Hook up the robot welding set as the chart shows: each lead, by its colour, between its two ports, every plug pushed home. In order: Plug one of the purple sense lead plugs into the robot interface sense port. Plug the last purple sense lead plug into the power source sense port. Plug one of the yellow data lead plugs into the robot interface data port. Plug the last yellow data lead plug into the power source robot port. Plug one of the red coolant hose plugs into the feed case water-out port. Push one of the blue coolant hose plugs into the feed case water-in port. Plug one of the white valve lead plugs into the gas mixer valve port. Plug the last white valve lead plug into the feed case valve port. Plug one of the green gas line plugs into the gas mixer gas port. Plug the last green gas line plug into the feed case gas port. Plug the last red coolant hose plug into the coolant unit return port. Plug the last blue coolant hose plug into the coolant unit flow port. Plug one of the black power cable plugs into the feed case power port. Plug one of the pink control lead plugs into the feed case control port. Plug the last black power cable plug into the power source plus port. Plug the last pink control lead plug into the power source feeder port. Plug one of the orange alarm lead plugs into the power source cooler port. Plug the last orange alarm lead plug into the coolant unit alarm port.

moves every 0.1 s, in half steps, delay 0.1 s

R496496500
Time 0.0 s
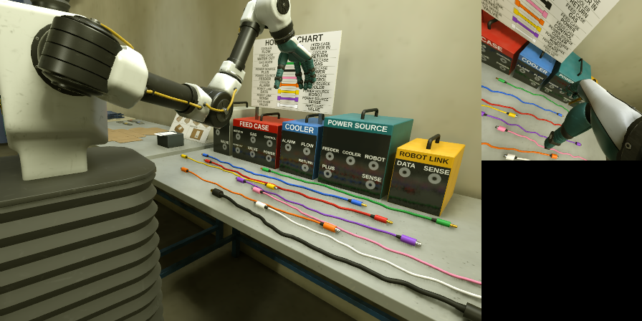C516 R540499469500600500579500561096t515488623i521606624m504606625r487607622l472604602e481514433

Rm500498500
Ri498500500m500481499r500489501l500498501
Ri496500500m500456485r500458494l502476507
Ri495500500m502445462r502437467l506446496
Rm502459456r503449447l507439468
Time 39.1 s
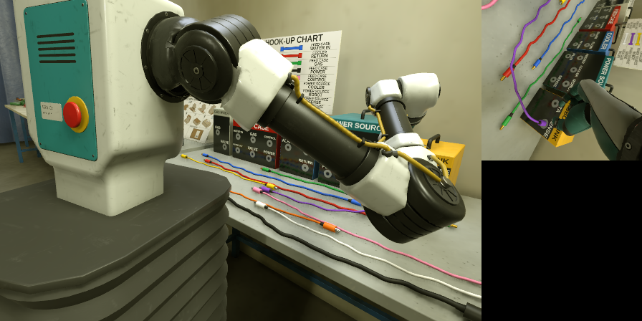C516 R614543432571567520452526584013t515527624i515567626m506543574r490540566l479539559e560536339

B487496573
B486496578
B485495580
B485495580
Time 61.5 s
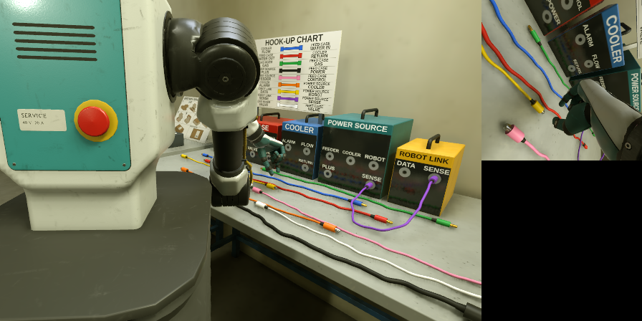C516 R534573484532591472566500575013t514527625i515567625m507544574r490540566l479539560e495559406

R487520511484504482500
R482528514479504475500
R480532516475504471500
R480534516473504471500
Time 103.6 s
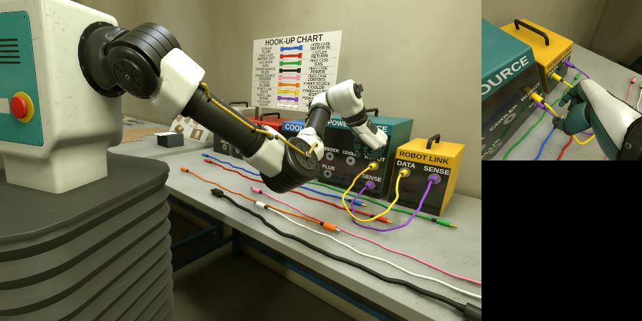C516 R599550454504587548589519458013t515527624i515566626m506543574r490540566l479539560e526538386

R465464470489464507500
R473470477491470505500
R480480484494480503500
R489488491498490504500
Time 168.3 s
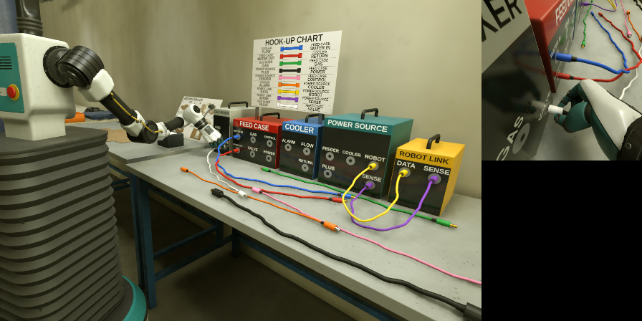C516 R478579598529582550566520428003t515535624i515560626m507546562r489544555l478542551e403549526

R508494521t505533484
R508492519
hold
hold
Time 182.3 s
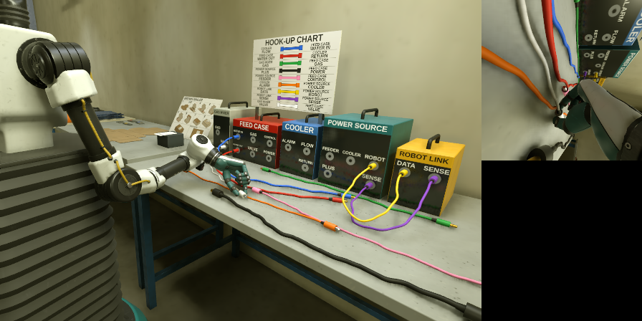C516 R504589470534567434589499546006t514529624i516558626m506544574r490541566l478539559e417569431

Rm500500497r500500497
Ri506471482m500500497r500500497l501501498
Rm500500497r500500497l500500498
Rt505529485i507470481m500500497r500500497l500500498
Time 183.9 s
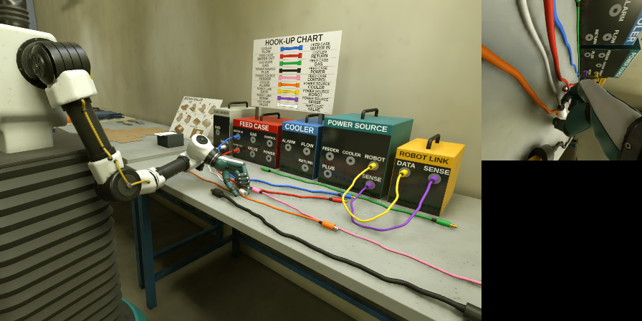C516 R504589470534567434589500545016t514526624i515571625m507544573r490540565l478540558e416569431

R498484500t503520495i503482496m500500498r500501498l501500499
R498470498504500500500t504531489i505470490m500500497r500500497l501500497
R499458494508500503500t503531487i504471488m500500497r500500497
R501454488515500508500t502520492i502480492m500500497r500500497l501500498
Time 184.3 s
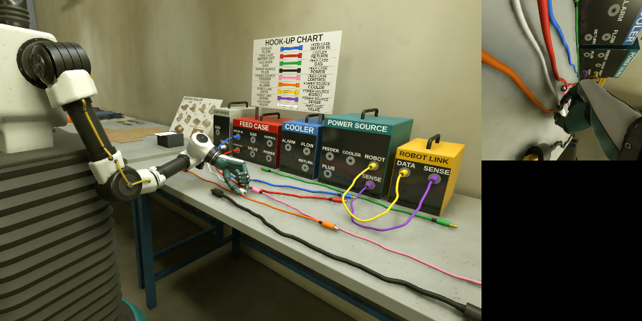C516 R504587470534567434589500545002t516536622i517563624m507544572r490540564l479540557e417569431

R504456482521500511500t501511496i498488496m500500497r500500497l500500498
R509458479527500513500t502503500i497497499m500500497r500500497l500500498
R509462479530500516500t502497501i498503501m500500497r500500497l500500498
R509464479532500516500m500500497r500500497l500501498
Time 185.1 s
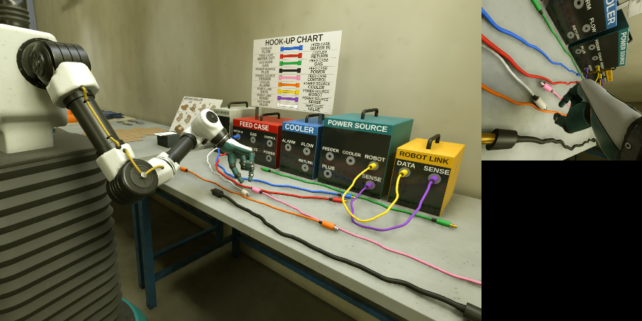C516 R507574464521589459589500546004t516535623i516564625m507544565r490541559l479541553e436558408

hold
Rm499500503r500500502l500500502
hold
hold
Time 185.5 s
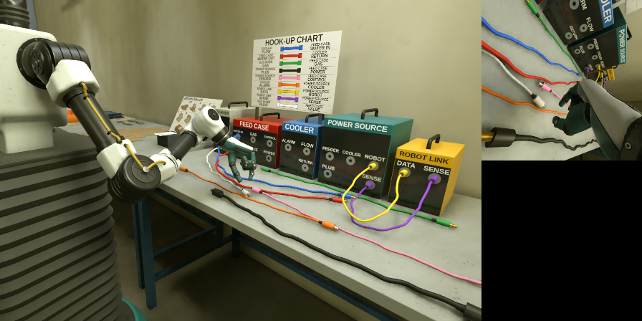C516 R507574463520591462589500546013t515528624i515567625m506544573r490540566l478539559e438555404

R499504508492500497500m500500501
R500512518483502492500
R498522530471502487500
R498526534464500482500
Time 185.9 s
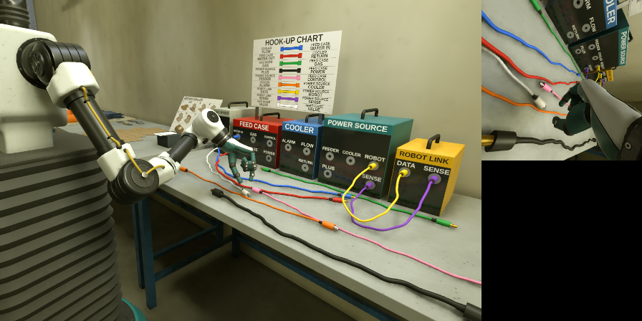C516 R507575465522587456589500545013t515527624i515567625m506543574r490540566l478539559e435559410

R500530536462500481500
R500532534464500482500
R499532526473500487500
R498532514483500490500
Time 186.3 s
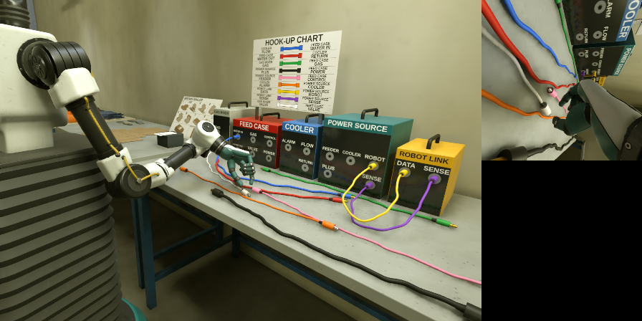C516 R508581471531571437590501545013t515527624i515567625m506543574r490540566l478539559e424567431

R503528506
R507522505
R509516505
R505512505
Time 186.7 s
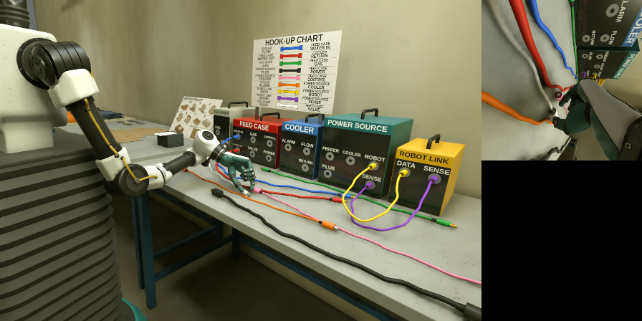C516 R509587472533567433590500544013t515527624i515567625m506543574r490540566l478539559e421568435

R502506502
hold
Ri500500501
Rt500505500i500497501
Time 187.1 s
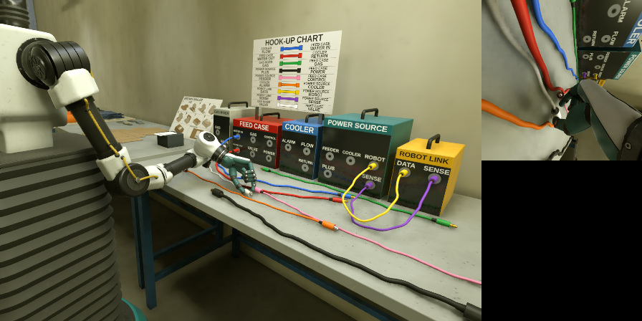C516 R510588473533567434590500544013t515527624i515566625m506543574r490540566l478539559e421567436

hold
Rt500505500i501494500
Rt500505500i501494500
Rt500504500i501494500
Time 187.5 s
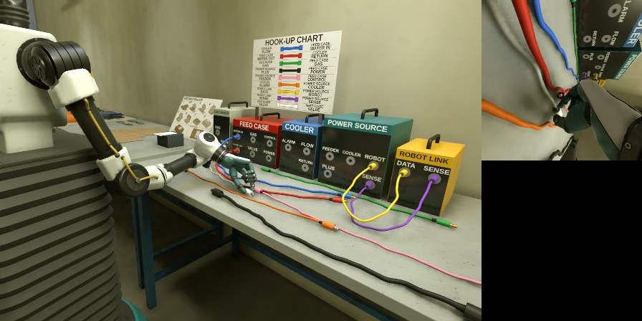C516 R510588473533567434590500544006t515532624i515562626m506544574r490540566l478539559e421567435

Rt501507498i501493498
Rt503520492i504480491m500500497r500500498l501500498
Rt505532485i506469483r500500497
Rt505534483i506466481m500500497l501500497
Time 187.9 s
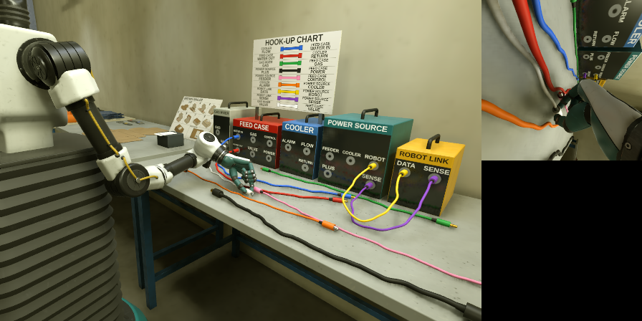C516 R510588473533567434590500544003t514534624i517560625m506544573r490540565l479539558e421567435

Rm500500497r500500497
Rt506533484m500500497r500500497l500500498
Rm500500497r500500497l500500498
Rm500500497r500500497l500500498
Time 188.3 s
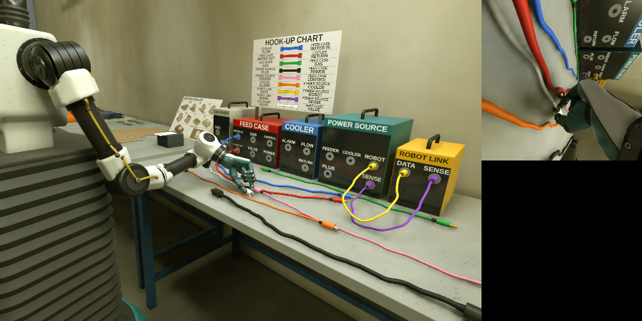C516 R510588473533567434590500544001t514535624i516559625m506544569r490540561l479540555e421567435

hold
R498494500498498500500t507533484m500500497r500501497l500501498
R498486500492498497500
R496472502487494494500t507530486i506469484m500500497l500501498
R496456504479490489500t505522491i504477490m500500497r499501498l500501498
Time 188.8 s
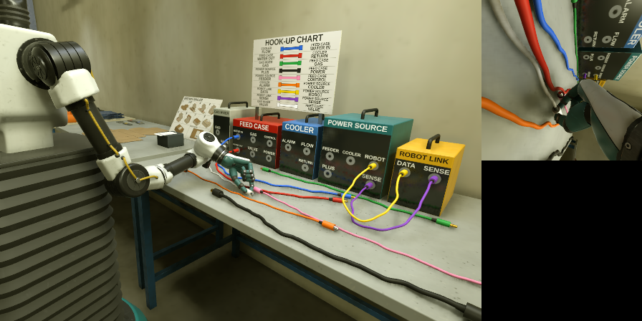C516 R510587473534566433589501545002t514535624i516559625m506544565r491541558l479540553e421567436

R494446503477482489500t503515495i502484494
R492444503475474489500m500501498l500501499
R490444503477468491500t501515495r500502499
R489442505481466494500m500501500
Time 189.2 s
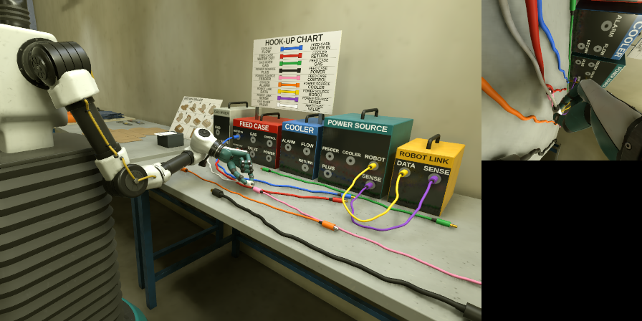C516 R510578474545553429584502555003t517534624i516559625m506544562r490542556l478542551e419568436

R489440507483464494500
R489438509484462496500
R489440511486462496500
R488440515488464499500
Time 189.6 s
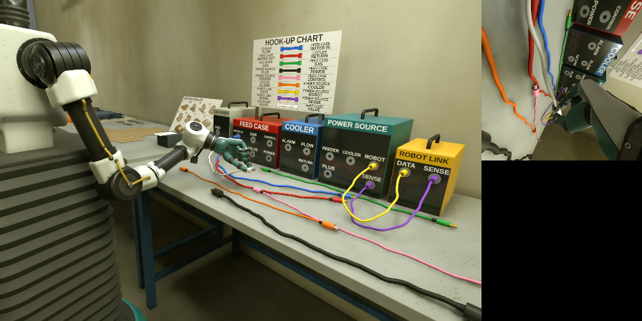C516 R508567475564543436569507572003t517534624i516559625m506545562r490543555l478542551e417569430

R488452515490468499500
R490462513494476499500
R493478507496486500500
Rt499516494
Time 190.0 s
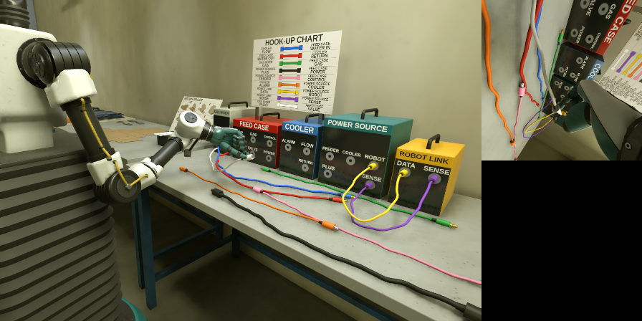C516 R507558478577538448552512585003t517534624i516559625m506545562r490543555l478542551e418569427

R498494502
hold
hold
hold
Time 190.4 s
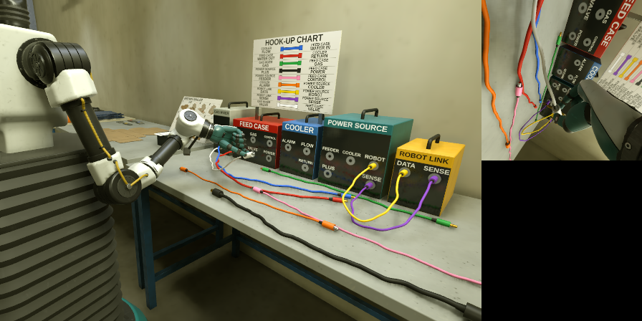C516 R507557479578538450550512586003t516534624i516560625m506545562r490543555l478542551e418569427

hold
R496496498
hold
hold
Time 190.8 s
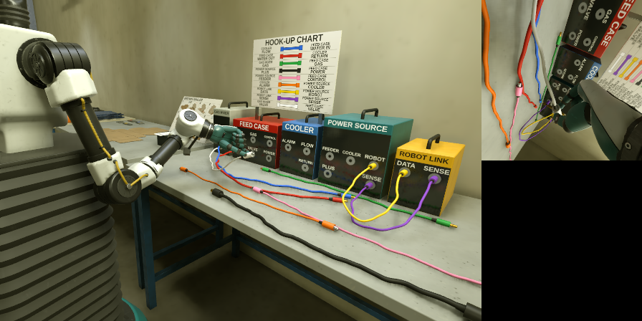C516 R507557479578538450550512586003t516534624i516560625m506545562r490543555l478542551e418569427

R498498500t499515495i503483494
hold
hold
B500500501
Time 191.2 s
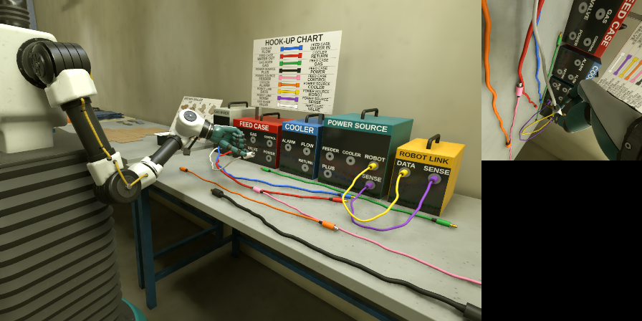C516 R507557479578538450550512586003t516534624i516560625m506545562r490543555l478542551e418569426

B504498509
B512496526
B521493544
B527491555
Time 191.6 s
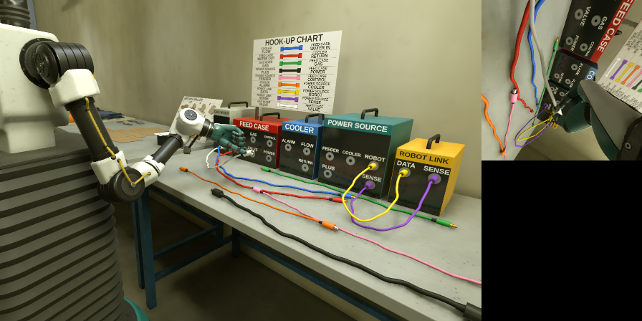C516 R507556487580538454546512588003t515534624i516560625m506545562r490543555l478542551e420569429

B528491557
B525492551
B517494535
B507497516
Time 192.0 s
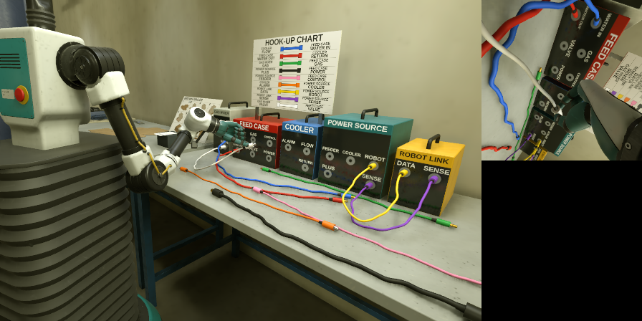C516 R509558519586538466532513594003t514534624i516560625m506545562r490543555l478542551e430569448

R493490491502500500500
hold
hold
hold
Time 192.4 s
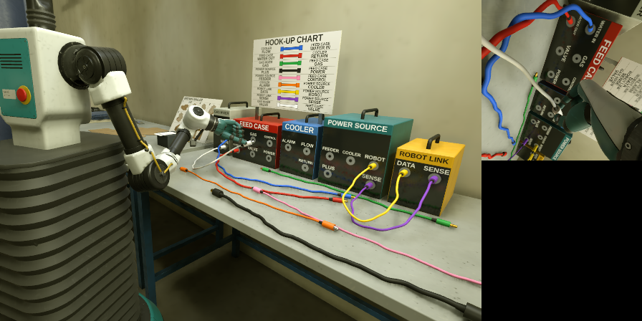C516 R507556521587538467530512595003t514534624i516560625m506545562r490543555l478542551e432569451

hold
hold
hold
R496496498
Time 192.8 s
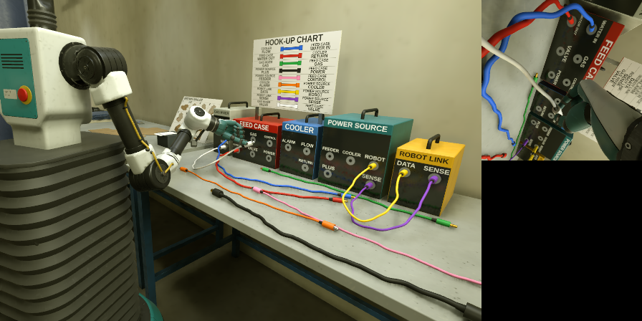C516 R508557521586538467530512594003t514534624i516560625m506545562r490543555l478542551e432569451

Rt503515495
hold
R498496502
R493490505498494500500
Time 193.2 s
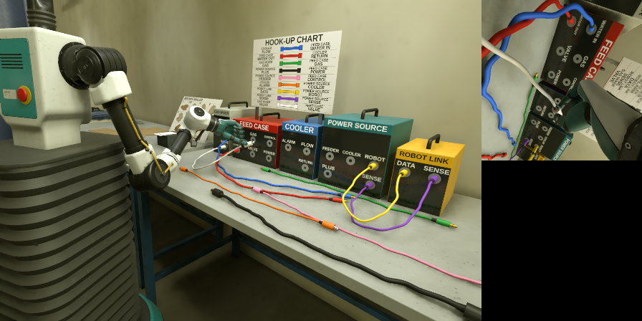C516 R508557521586538467530512594003t515534624i516560625m506545562r490543555l478542551e432569451

R488484513498488500500
R481476524496478502500
R478476534494470503500
R475482543491464505500
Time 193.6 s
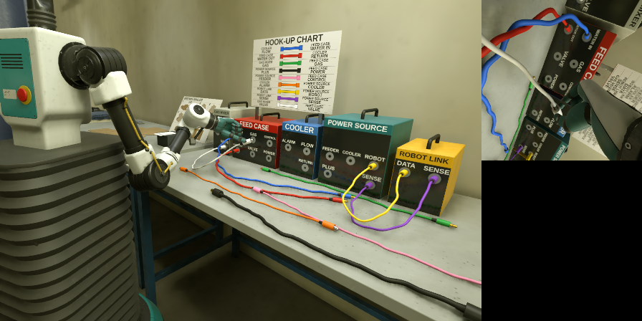C516 R506554525589538475521514597003t515534624i516560625m506545562r490543555l478542551e432569452

R476492550491462505500t502517495i503481493
R480506552491460509500t502520493i504478491
R484518550491462509500t503524491i505475489
R490528547491462511500t504528488i505472486
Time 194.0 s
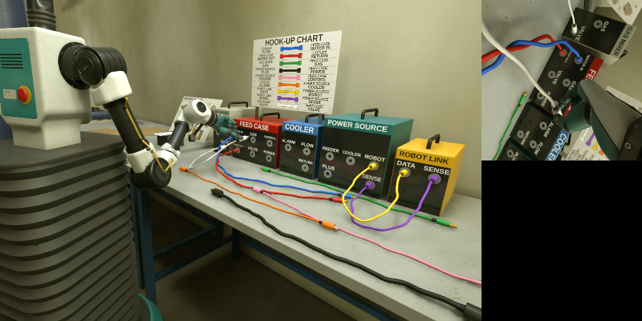C516 R502554535591541495495521598003t515534624i517559626m506545562r490543555l478542551e432569455

R492534547491462511500t505531486i505469484
R499536544488462513500t505534484i507467482
R503540541486464512500
R507540539486464514500
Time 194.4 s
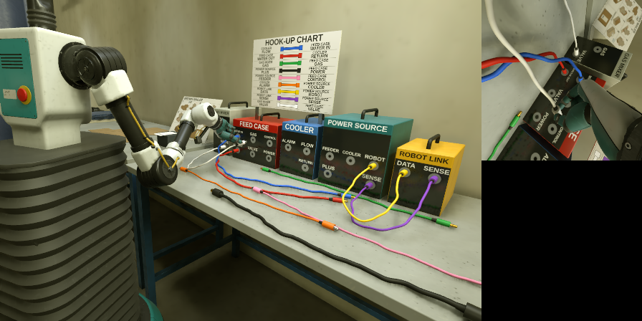C516 R501562545587548514470527592002t515535624i516559625m506545562r490543555l478542551e437567455

R510542537486464514500
R514542536486464514500
R518544534484466512500
R522542533485470510500
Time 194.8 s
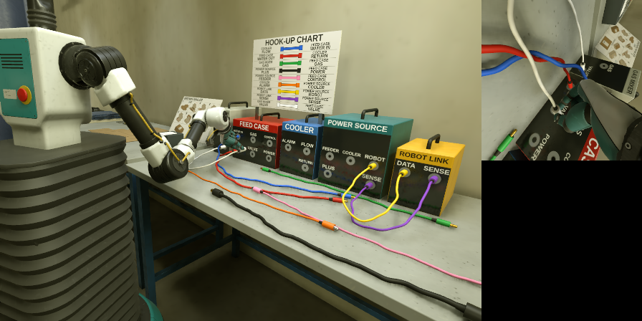C516 R504571553577558528447531579002t515535624i516559625m506545562r490543555l478542551e446563456

R523540529487474509500
R518530522491482507500
R511518513495488505500
R503506506
